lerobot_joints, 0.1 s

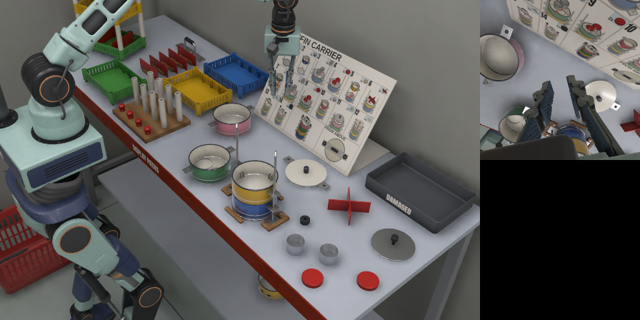R joints 6 47 -30 66 23 72 -79, 603 -234 195, 1 1 -100, 69 -72 0, 26. Torso joints 404. Base. Camera -329 -1206 1011, 49 61 -63, 78 -63 0
{"j1.pos": 6.4, "j2.pos": 47.3, "j3.pos": -30.1, "j4.pos": 66.0, "j5.pos": 23.5, "j6.pos": 71.8, "j7.pos": -79.2, "grip.pos": 19, "t1.pos": 404.1, "forward.pos": 0.0, "left.pos": 0.0, "turn_left.pos": 0.0}

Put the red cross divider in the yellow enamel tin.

{"j1.pos": 6.4, "j2.pos": 47.3, "j3.pos": -30.0, "j4.pos": 66.0, "j5.pos": 23.5, "j6.pos": 71.8, "j7.pos": -79.2, "grip.pos": 19, "t1.pos": 404.1, "forward.pos": -5.0, "left.pos": -32.5, "turn_left.pos": -0.1}
